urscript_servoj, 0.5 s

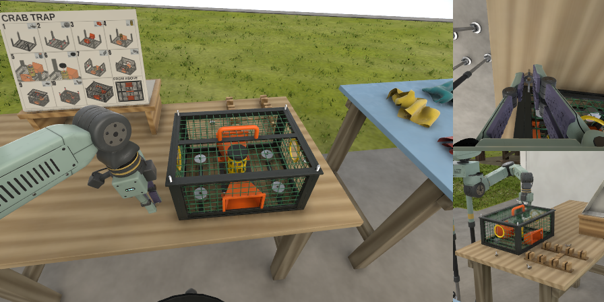R joints -73 105 82 129 70 83 -135, 586 18 76, -1 -9 -100, 98 -19 1, 14. Torso joints 617. Base. Head -24 44. Camera 231 -34 550, 66 -29 -69, -41 -91 0
servoj([-1.2731, 1.8255, 1.4346, 2.2489, 1.2275, 1.4450, -2.3599])
rq_move(226)
set_torso([0.617])
set_base([0.000, 0.000, 0.0000])
set_head([-0.4197, 0.7657])

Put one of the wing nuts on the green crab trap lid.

servoj([-1.2948, 1.8742, 1.3230, 2.1943, 1.1104, 1.5159, -2.3187])
rq_move(255)
set_base([0.000, 0.000, -0.0001])
set_head([-0.4215, 0.7657])
